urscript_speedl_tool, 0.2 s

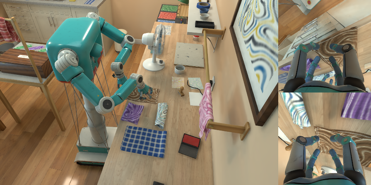R 60 1027 1053, 39 90 19, -56 7 83, 41, tips 0 -27 123, 28 0 123, 0 28 123, -27 0 123. L -109 1039 1138, 25 97 -5, -8 7 99, 38, tips 0 26 123, 26 0 123, 0 -26 123, -26 0 123. Base. Camera 2011, 0 69 73, 100 1 0

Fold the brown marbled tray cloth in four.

speedl(in_tool([0.047, 0.072, -0.039, 0.28, -0.07, -0.07]), a=5) # right
rq_move(164) # right
set_thumb([0.000, -0.008, 0.000]) # right
set_index([0.000, 0.000, 0.000]) # right
set_middle([0.000, 0.005, 0.000]) # right
set_ring([-0.005, 0.000, 0.000]) # right
speedl(in_tool([0.011, 0.067, -0.003, 0.09, -0.29, 0.53]), a=5) # left
rq_move(170) # left
set_thumb([0.000, 0.005, 0.000]) # left
set_index([0.005, 0.000, 0.000]) # left
set_middle([0.000, -0.005, 0.000]) # left
set_ring([0.000, 0.000, 0.000]) # left
set_base([0.000, 0.000, 0.00])
